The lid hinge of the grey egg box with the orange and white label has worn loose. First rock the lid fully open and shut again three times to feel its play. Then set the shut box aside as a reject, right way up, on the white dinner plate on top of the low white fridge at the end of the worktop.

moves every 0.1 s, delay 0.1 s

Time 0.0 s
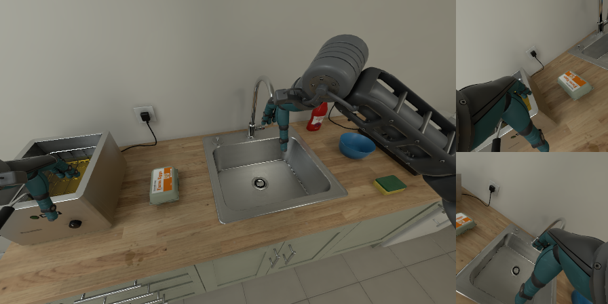C544 R529574346500600500478500598096t515488623i521606624m504606625r487607622e606567284 L401590310500600499523499403096t515512623i521394624m504394625r487393622e368584216 E487543

hold
E490500
E466501
E431503
E397504
E374505
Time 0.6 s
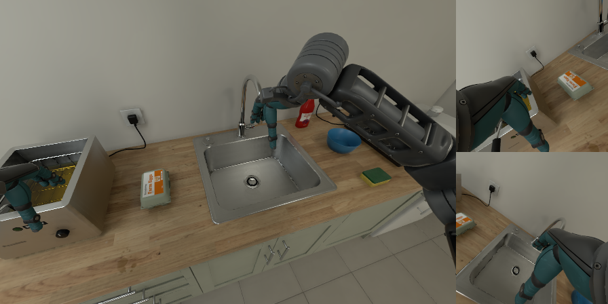C544 R512573350500600500464500593096t515488623i521606624m504606625r487607622e597567300 L390590295500600499537499407096t515512623i521394624m504394625r487393622e371584197 E478544

E367505
E378504
E405503
hold
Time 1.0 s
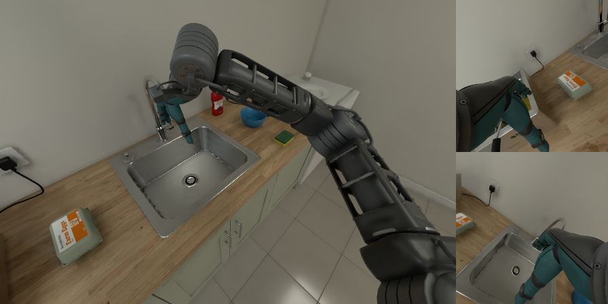C545 R450573342500600500422500563096t515488623i521606624m504606625r487607622e549567340 L372590234501600499578499438096t515512623i521394624m504394625r487393622e404583139 E448545

hold
hold
hold
hold
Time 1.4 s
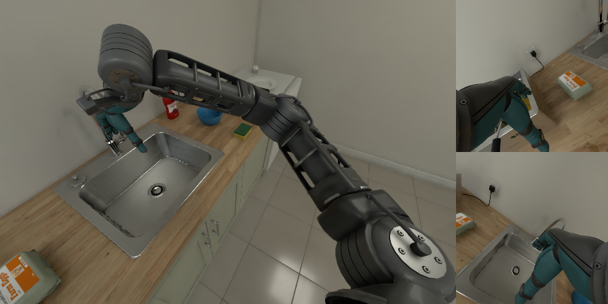C546 R434573334500600501414500551096t515488623i521606624m504606625r487607622e532567346 L372590216501600500586499450096t515512623i521394624m504394625r487393622e418583127 E440545

hold
hold
R499502500494507502500 L502498499
R499504501488515505500 L503496498
R499506502480525507500 L506492496
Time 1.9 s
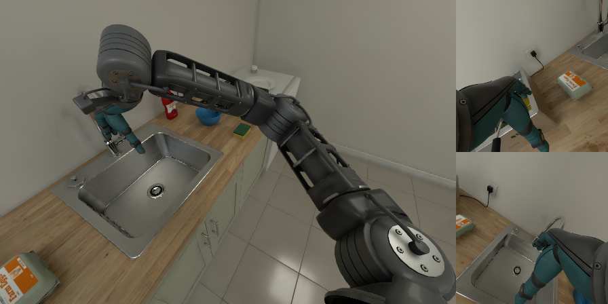C546 R434574334497600493419501559096t515488623i521606624m504606625r487607622e533568346 L373589215501600500586499450096t515512623i521394624m504394625r487393622e418583126 E440545

R498507503475531509500 L509490495
R498508505470537510500 L511487494
R498508507468540510500 L512486493
R498508509468542509500 L513485492
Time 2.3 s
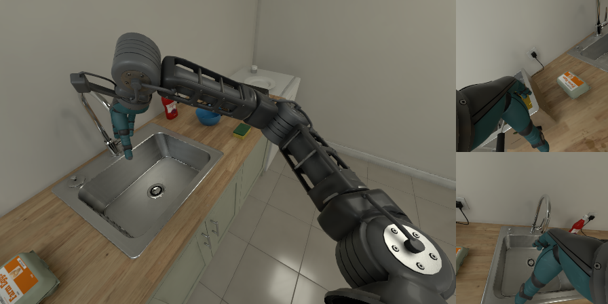C546 R432576334473589463454521586096t515488623i521606624m504606625r487607622e536572347 L377584213501600500586499450096t515512623i521394624m504394625r487393622e419581125 E440545

R499508512468543508500 L513485492
R500508514468544507500 L512486493
R502508515468544506500 L511488494
R504509517468544505500 L508491496
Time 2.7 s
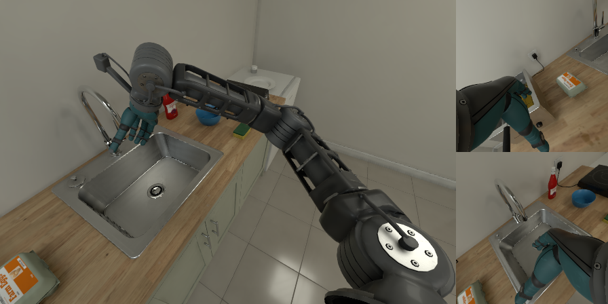C546 R431579339438565456502557582096t515488623i521606624m504606625r487607622e539577348 L382579210501600500586499450096t515512623i521394624m504394625r487393622e419579123 E440545

R505510517468544504500 L505494497
R507511518469544503500
R509511518469544502500
R512513518469545501500 L500500500
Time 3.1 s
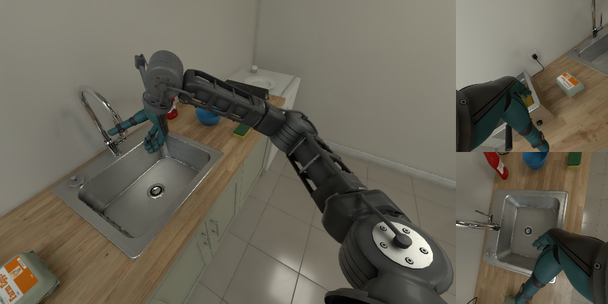C546 R433582348412544482538588530096t515488623i521606624m504606625r487607622e544581349 L383577209501600500586499450096t515512623i521394624m504394625r487393622e419579123 E440545

R513515518469545501500
R515516517470545500500
R516516515469544499500
R518516513469544497500
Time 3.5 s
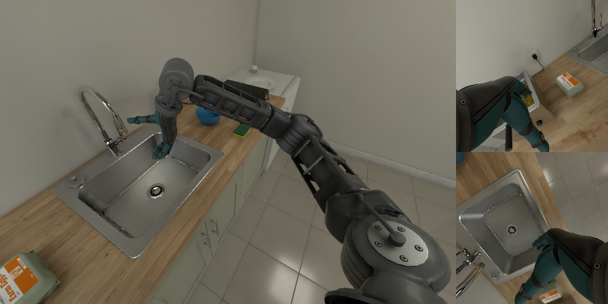C546 R440589356412544519537587466096t515488623i521606624m504606625r487607622e549583349 L383577209501600500586499450096t515512623i521394624m504394625r487393622e419579123 E440545

R519517511469545497500
R520517508469545496500
R521517506469544495500
R520516504469544495500
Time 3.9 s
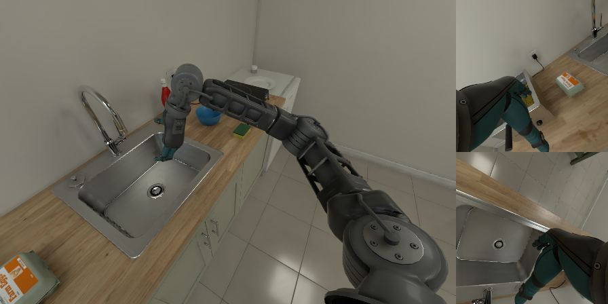C546 R447595359432560543509565424096t515488623i521606624m504606625r487607622e554585349 L383577209501600500586499450096t515512623i521394624m504394625r487393622e419579123 E440545

R520515502469544494500e516498500
R520515499468544493500
R519513497468544492500
R517512496468543492500
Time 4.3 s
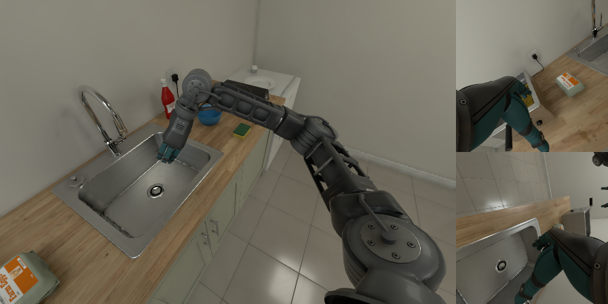C546 R457602359466584543461529413096t515488623i521606624m504606625r487607622e561585349 L383577209501600500586499450096t515512623i521394624m504394625r487393622e419579123 E440545

R516509495469542492500
R514507494470540491500
R512505494472537491500
R508504495477530493500
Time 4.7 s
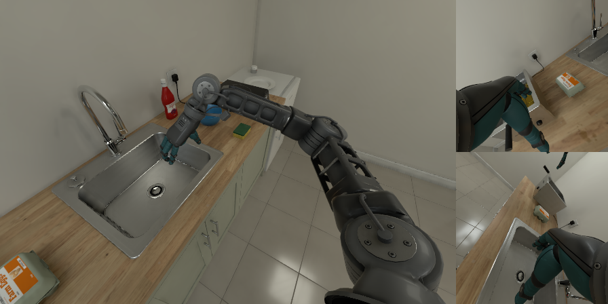C546 R463606356494599516420505440096t515488623i521606624m504606625r487607622e566584348 L383577209501600500586499450096t515512623i521394624m504394625r487393622e419579123 E440545

R506502496483522495500
R503501497490512497500
R501500499496505499500
hold
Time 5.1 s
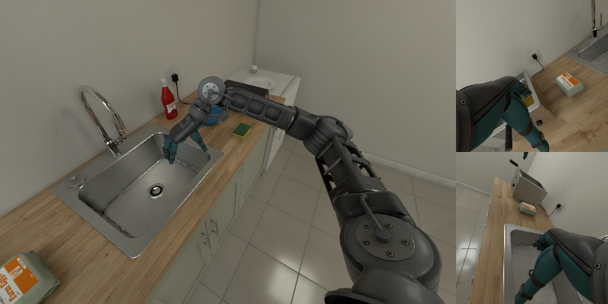C546 R465607354500600500409500458096t515488623i521606624m504606625r487607622e569584348 L383577209501600500586499450096t515512623i521394624m504394625r487393622e420579123 E440545

hold
B500500501
B500502507
B500507519
B500513533
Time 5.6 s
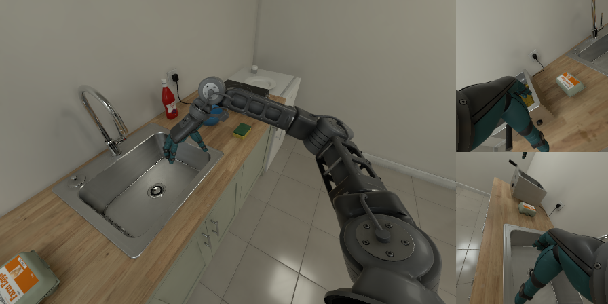C546 R465606355500600500409500458096t515488623i521606624m504606625r487607622e569584347 L383578210501600500586499450096t515512623i521394624m504394625r487393622e419579123 E440545

B500518547
B501522559
B502525569
B504528576
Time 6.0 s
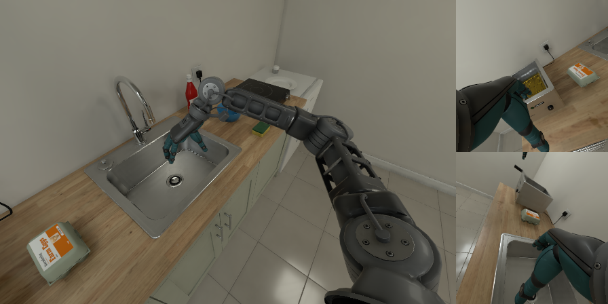C546 R465607354500600500409500458096t515488623i521606624m504606625r487607622e569584348 L383577209501600500586499450096t515512623i521394624m504394625r487393622e419579123 E440545

B506530580
B507530582
B508529581
B510527577
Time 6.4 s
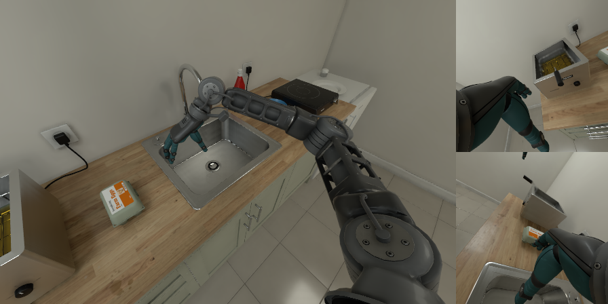C546 R465607354500600500409500458096t515488623i521606624m504606625r487607622e569584348 L383577209501600500586499450096t515512623i521394624m504394625r487393622e420579123 E440545

B511524571
B510521562
B509516551
B507512538
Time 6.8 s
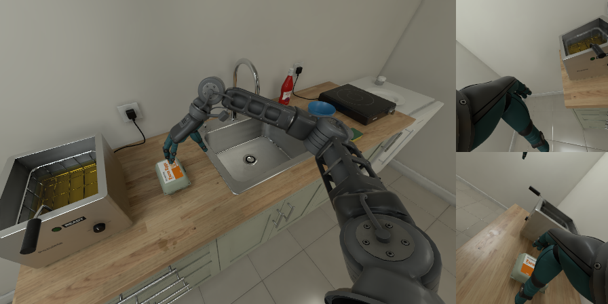C546 R465607354500600500409500458096t515488623i521606624m504606625r487607622e566584348 L383577209501600500586499450096t515512623i521394624m504394625r487393622e420579121 E440545

B504507524
hold
hold
hold
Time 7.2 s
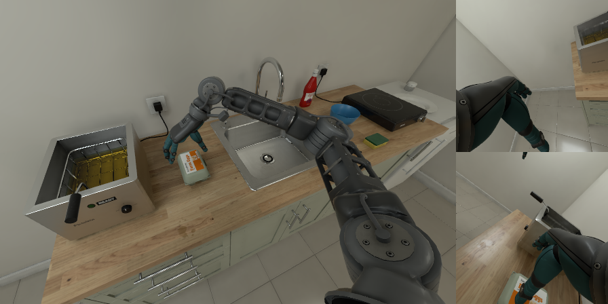C546 R465607354500600500409500458096t515488623i521606624m504606625r487607622e569584348 L383577209501600500586499450096t515512623i521394624m504394625r487393622e420579123 E440545

hold
hold
R497505507500500499500
R494510517501500498500
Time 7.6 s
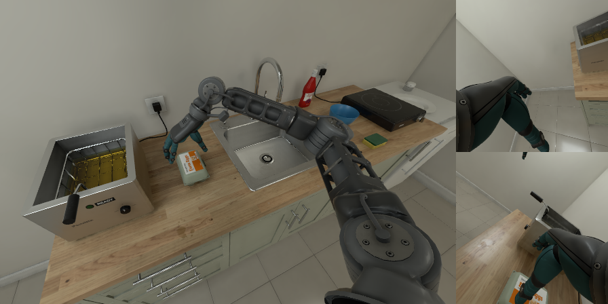C546 R465607355500600500409500458096t515488623i521606624m504606625r487607622e568584348 L383577209501600500586499450096t515512623i521394624m504394625r487393622e419579123 E440545

R490515526501500497500
R487519531502500497500
R486521534502501497500
R487521534502501496500
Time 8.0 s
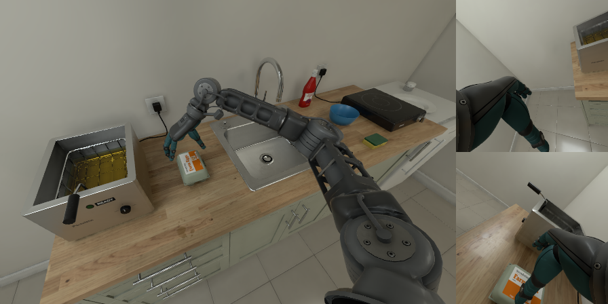C546 R461614367505600502409505458096t515488623i521606624m504606625r487607622e559588348 L383577209501600499586499450096t515512623i521394624m504394625r487393622e419579123 E440545

R490516527502501497500
R493511518502500498500
R496506510
hold
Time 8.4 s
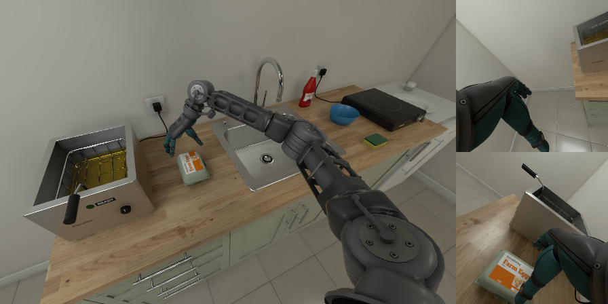C546 R458619375508600503409508459096t515488623i521606624m504606625r487607622e552589348 L383577209501600499586499450096t515512623i521394624m504394625r487393622e419579123 E440545

hold
hold
hold
hold
R501508493500500499500
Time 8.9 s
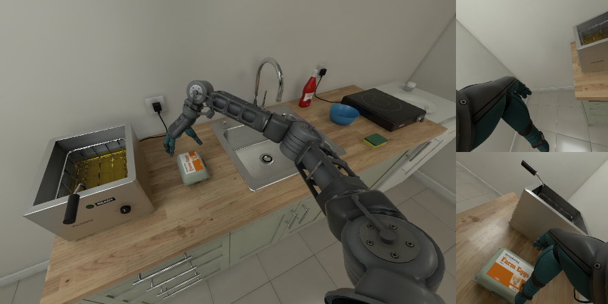C546 R457619375508600504409509459096t515488623i521606624m504606625r487607622e552589348 L383577209501600500586499450096t515512623i521394624m504394625r487393622e419579123 E440545

R502518487501501497500
R503529486502501496500
R503534490502501497500
R504533495
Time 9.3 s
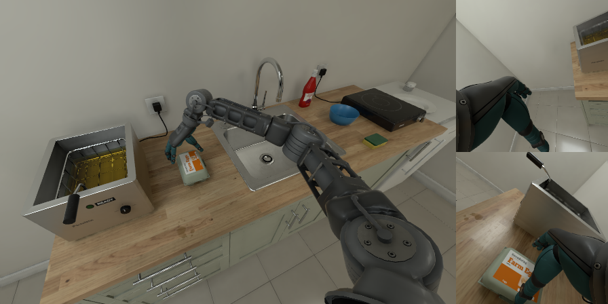C546 R458629371512599506409513460096t515488623i521606624m504606625r487607622e555591348 L383577209501600500586499450096t515512623i521394624m504394625r487393622e419579123 E440545

R505528500500500499500
R509518504
R512510506
R517503508
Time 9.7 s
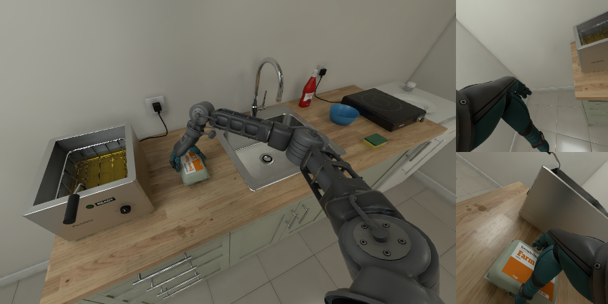C546 R462637372513599506409514460096t515488623i521606624m504606625r487607622e558593347 L383577209501600500586499450096t515512623i521394624m504394625r487393622e420579123 E440545

R518501508
R516500507
R512499505
R506491503498500504500
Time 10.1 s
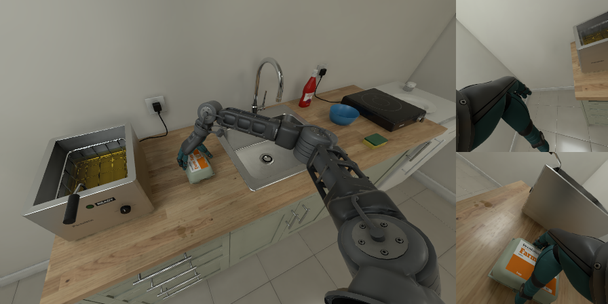C546 R468637374513599506409514460096t515488623i521606624m504607625r487607622e563591347 L383577209501600500586499450096t515512623i521394624m504394625r487393622e419579123 E440545

R502482502497500507500t500505501i500494501r500494500
R503477503495501512500t500512501i500488501r500488500
R506478505493500515500t500513501i500486501r500488500
R511482508492500516500t500513500i500488500r500488500
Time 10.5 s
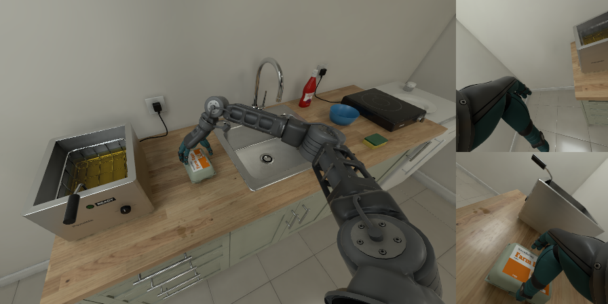C546 R469629376495600498409495460084t515500624i521592625m504607625r488595622e569589347 L383577209501600500586499450096t515512623i521394624m504394625r487393622e419579123 E440545

R513487510492500516500t500503500i500499500m500497500r500498500
R514493510493501516500t500514500i500493500m500491500r500499500
R514499510493501517500t500504500i500496500m500490500r500495500
R514501509493500517500m500488500r500495500
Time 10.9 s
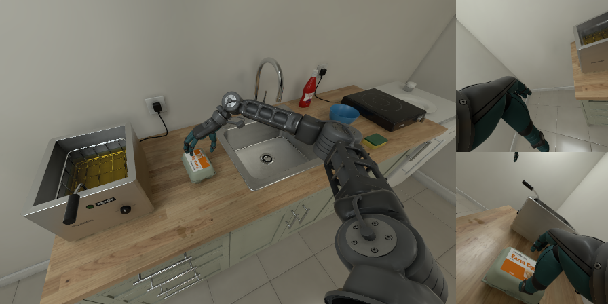C546 R474626379472595488413470462066t515510625i521586625m504597625r488589622e578586345 L383577209501600500586499450096t515512623i521394624m504394625r487393622e419579123 E440545

R515502509492500517500m500488500r500495500
R515501510492500516500t500505500i500497500m500499500
R516502510493500515500t501518498i500489499m500499500
R513501508494500513500t500502500i500499500m500498500
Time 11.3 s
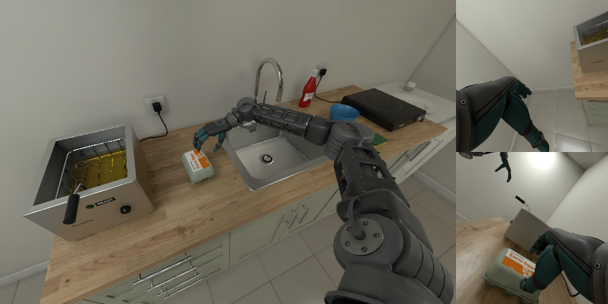C546 R479626382452585479422448465051t516519624i521579625m504591625r488586622e583585344 L383577209501600500586499450096t515512623i521394624m504394625r487393622e419579123 E440545

R509501505496500509500t500493500i500504500m500493500
R504500502m500495500
R502500501
hold
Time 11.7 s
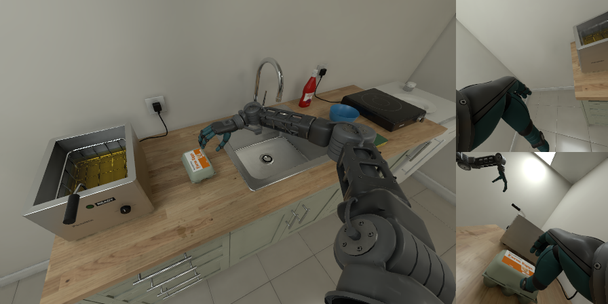C546 R481626383448582477425443467061t515509624i521585625m504586625r488586622e584586343 L383577209501600500586499450096t515512623i521394624m504394625r487393622e420579123 E440545

R500500500
hold
R496506500499499502500
R491516501498495505500
R488526499497494506500
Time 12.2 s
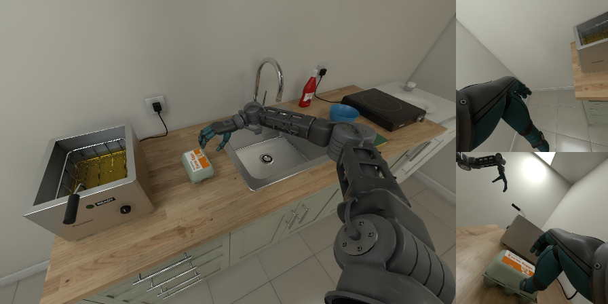C546 R480627383447581476426441466062t515508624i521585625m504586625r488586622e581590344 L383577209501600500586499450096t515512623i521394624m504394625r487393622e419579123 E440545

R488531496497496506500
R491529495497499505500
R492524496
R492513496
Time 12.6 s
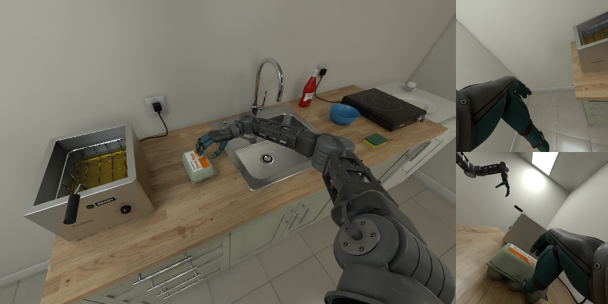C546 R475638382442575470433434466062t515508624i521585625m504586625r488586622e574600343 L383577209501600499586499450096t515512623i521394624m504394625r487393622e419579123 E440545

R492502496
R494494497501500499500
R496489498502500497500
R493484497503500494500t500501500
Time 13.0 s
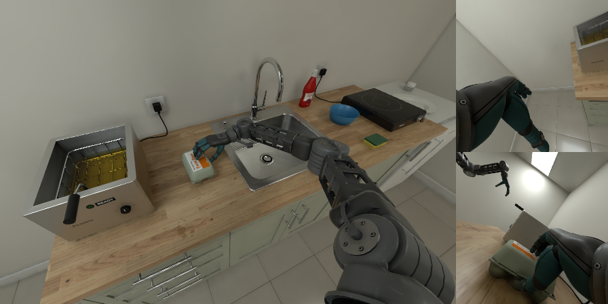C546 R473639380442576470433435465064t515507624i521585625m504586625r488586622e574599343 L383577209501600500586499450096t515512623i521394624m504394625r487393622e419579123 E440545

R487479493505500489500
R480475489508500485500
R474471486509499483500
R477476488508500486500
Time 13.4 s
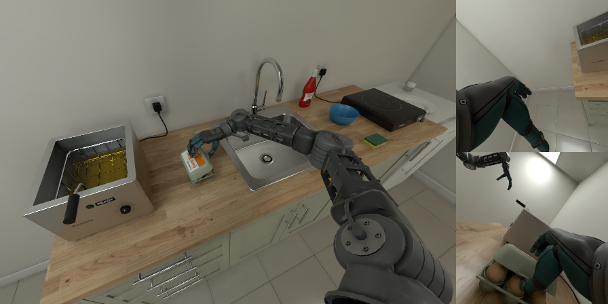C546 R466630377459588478422453459063t515508624i521585625m504586625r488586622e572593345 L383577209501600500586499450096t515512623i521394624m504394625r487393622e419579123 E440545

R487487494
R497497498
hold
R500500500
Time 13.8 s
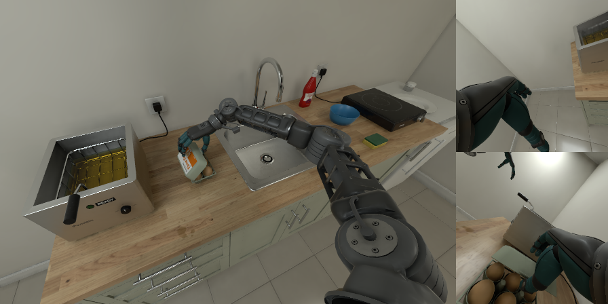C546 R463627376464592482419460458062t515508624i521585625m504586625r488586622e571591346 L383577209501600499586499450096t515512623i521394624m504394625r487393622e419579123 E440545

R498500499500499499500
R486495492503499493500
R473492485507500486500
R464496481510500483500
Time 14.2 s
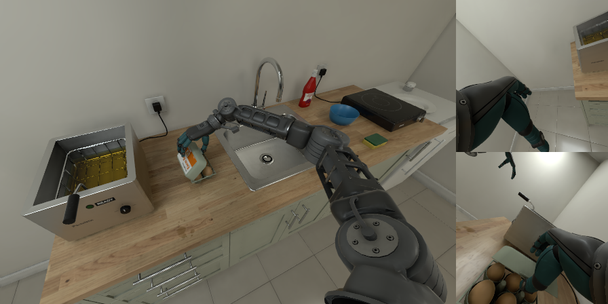C546 R460626374470594484417466457062t515508624i521585625m504586625r488586622e566591347 L383577209501600500586499450096t515512623i521394624m504394625r487393622e419579123 E440545

R464508481510500482500
R466515482510500482500
R469517483510500482500
R472520485509500483500
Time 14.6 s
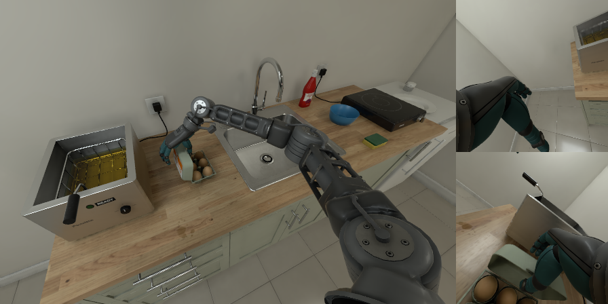C546 R446630367498600499411497454062t515508624i521585625m504586625r488586622e549591348 L383577209501600499586499450096t515512623i521394624m504394625r487393622e419579123 E440545

R475524487508500485500
R482526491505500490500
R490525494
R496522498
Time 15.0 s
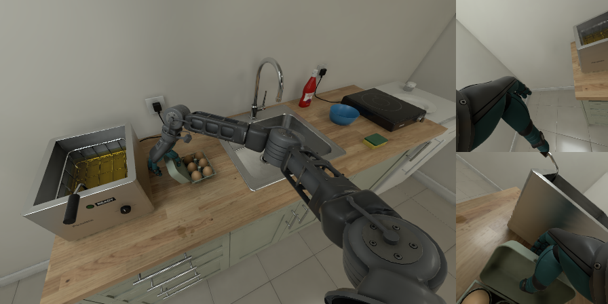C546 R439638363513599506412514455062t515508624i521585625m504586625r488586622e537593345 L383577209501600499586499450096t515512623i521394624m504394625r487393622e420579123 E440545

R498518499
R499510499
R500504499
R500500500
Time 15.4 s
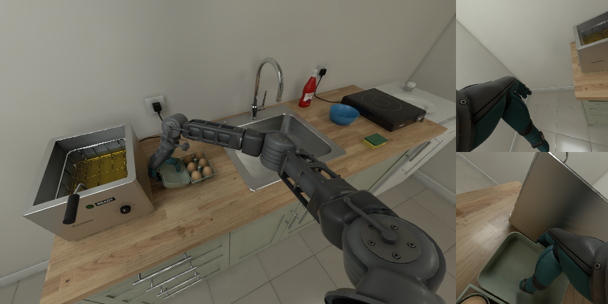C546 R438644362512599506412514454062t515508624i521585625m504586625r488586622e536595345 L383577209501600500586499450096t515512623i521394624m504394625r487393622e419579123 E440545

hold
hold
hold
R501494500
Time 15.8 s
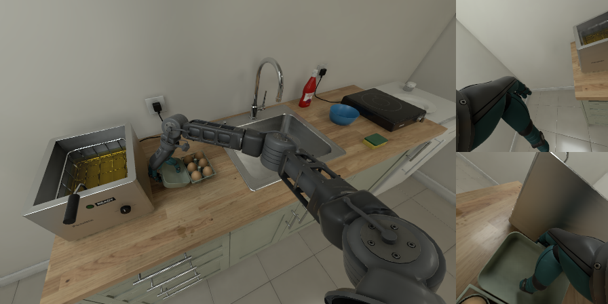C546 R438644363512599506412514454062t515508624i521585625m504586625r488586622e536595345 L383577209501600500586499450096t515512623i521394624m504394625r487393622e419579123 E440545

R502487501
R504479503
R507476504500500501500
R513475507497500506500
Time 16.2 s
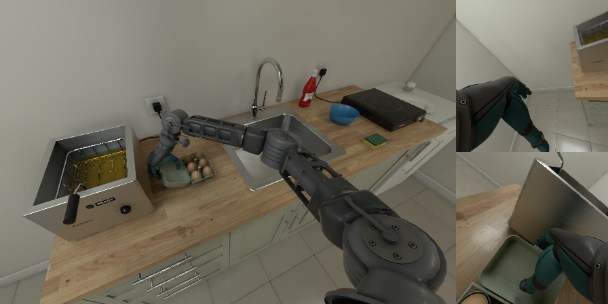C546 R440636363511599506412513454062t515508624i521585625m504586625r488586622e538592346 L383577209501600500586499450096t515512623i521394624m504394625r487393622e420579123 E440545

R521475511494500511500
R528478515491500516500
R530481516490500518500
R532484517490500518500
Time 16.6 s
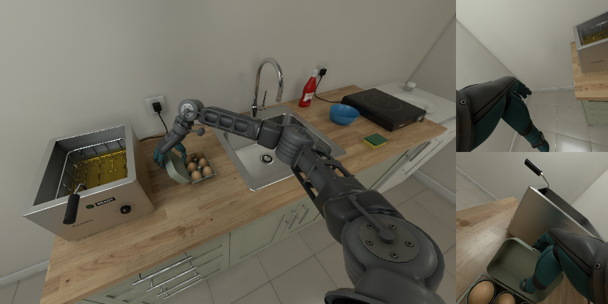C546 R448628368492600496412491454062t515508624i521586625m504586625r488586622e553592348 L383577209501600500586499450096t515512623i521394624m504394625r487393622e419579123 E440545

R534486518490500518500
R536496519490500518500
R536508519490500518500
R533520518490501518500
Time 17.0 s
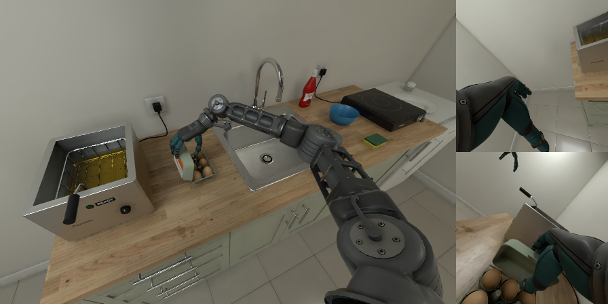C546 R461626374468593483418463457062t515508624i521586625m504586625r488586622e569592346 L383577209501600500586499450096t515512623i521394624m504394625r487393622e419579123 E440545

R531526517490501518500
R527528515491501517500
R522527512492500516500
R515522508494500512500
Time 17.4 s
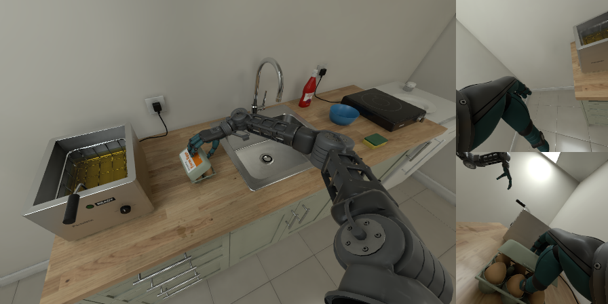C546 R472636380447580473429440463062t515508624i521586625m504586625r488586622e575597344 L383577209501600500586499450096t515512623i521394624m504394625r487393622e419579123 E440545

R508517504496500507500
R504511502
R502508501
hold
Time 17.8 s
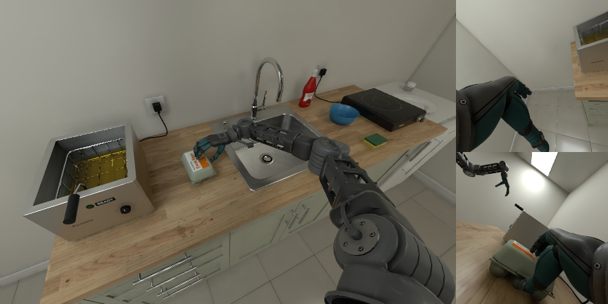C546 R474641381441575470433434466062t515508624i521586625m504586625r488586622e574600343 L383577209501600500586499450096t515512623i521394624m504394625r487393622e419579123 E440545

R499500499
R496497498
R495495498
R495491498501500499500
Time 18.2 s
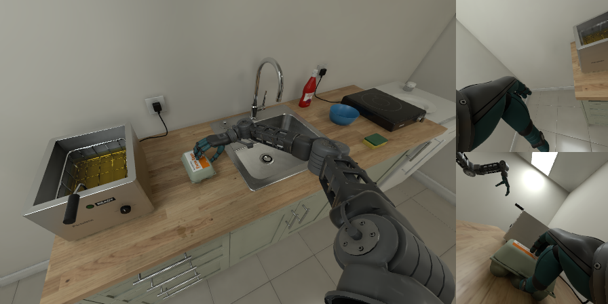C546 R473640381442575470433434466063t515508624i521586625m504586625r488586622e573600343 L383577209501600500586499450096t515512623i521394624m504394625r487393622e419579123 E440545

R495487498502500496500
R491481495505499491500
R484477491507499487500
R477473488508500484500
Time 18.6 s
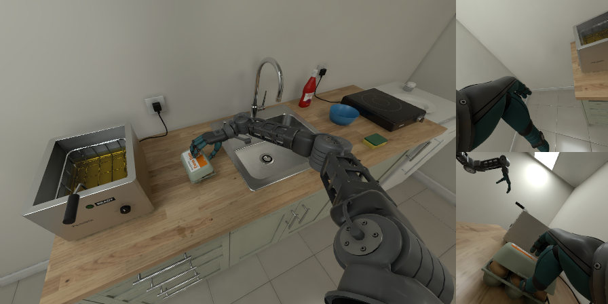C546 R469633378453585475425447461063t515508624i521586625m504586625r488586622e574595344 L383577209501600500586499450096t515512623i521394624m504394625r487393622e419579123 E440545

R472472485509500483500
R468476483510500482500
R465484481510500482500
R464497480510500482500
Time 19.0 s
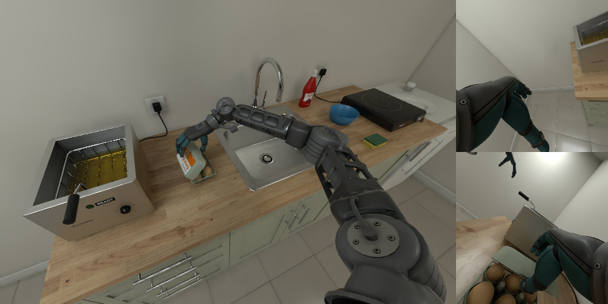C546 R458625373473595486416469456063t515508624i521586625m504586625r488586622e566591347 L383577209501600499586499450096t515512623i521394624m504394625r487393622e419579123 E440545

R464508481509500482500
R466515482509500481500
R468518483510500482500
R472521485510500483500
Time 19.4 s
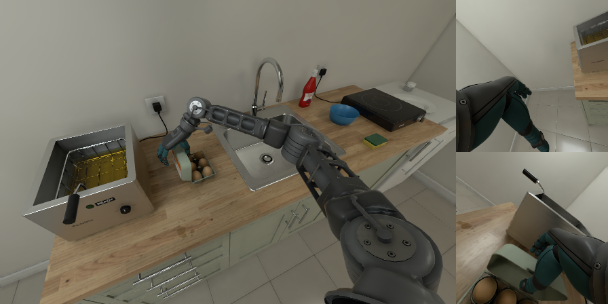C546 R444631366501600500411501454063t515508624i521586625m504586625r488586622e548592348 L383577209501600499586499450096t515512623i521394624m504394625r487393622e419579123 E440545

R476524487508500485500
R483525491505500490500
R490525494
R496522498
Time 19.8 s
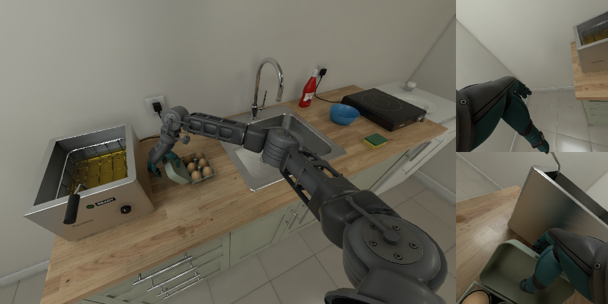C546 R439639363513599506412514455063t515508624i521586625m504586625r488586622e537593345 L383577209501600499586499450096t515512623i521394624m504394625r487393622e420579123 E440545

R498518498
R499511500
hold
hold
